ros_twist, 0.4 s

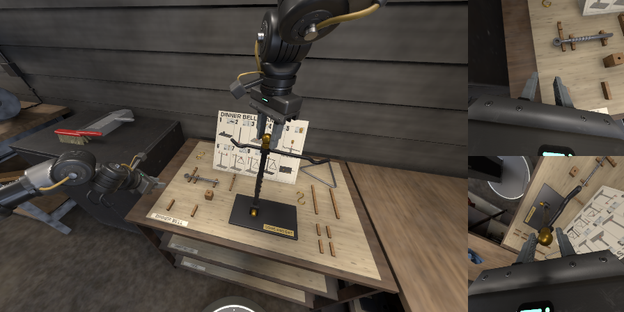R 465 -85 1164, 0 0 -100, 85 53 0, 39. L 554 315 879, 55 -25 -80, -55 -83 -12, 32. Base. Head 0 41. Camera 134 0 1396, 75 0 -66, 0 -100 0

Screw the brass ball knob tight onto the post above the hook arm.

right_twist: {linear: {x: 0.001, y: 0.000, z: 0.002}, angular: {x: 0.00, y: 0.00, z: 1.35}}
right_gripper: {position: 0.039}
left_twist: {linear: {x: 0.000, y: 0.000, z: 0.000}, angular: {x: 0.00, y: 0.00, z: 0.00}}
left_gripper: {position: 0.032}
cmd_vel: {linear: {x: 0.000, y: 0.000}, angular: {z: 0.000}}
head: {pan: 0.00, tilt: 0.00}
